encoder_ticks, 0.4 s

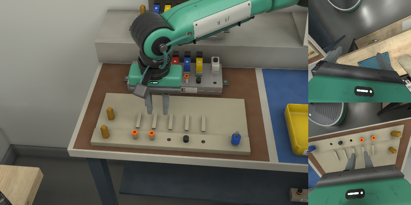R joints 86 33 -94 99 -94 85 -60, 589 -126 73, 0 0 -100, 82 58 0, 26. L joints 70 58 -51 117 -89 114 -124, 497 316 220, 0 0 -100, 0 100 0, 110. Torso joints 675. Base. Camera 226 255 636, 49 -50 -72, -75 -66 -5
3032,2428,982,3171,980,3015,1369,26,2849,2710,1470,3380,1032,3349,632,110,675,0,0,2048

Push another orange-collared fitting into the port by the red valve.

3017,2380,978,3166,965,3006,1412,26,2849,2710,1470,3380,1032,3349,632,110,675,0,0,2048
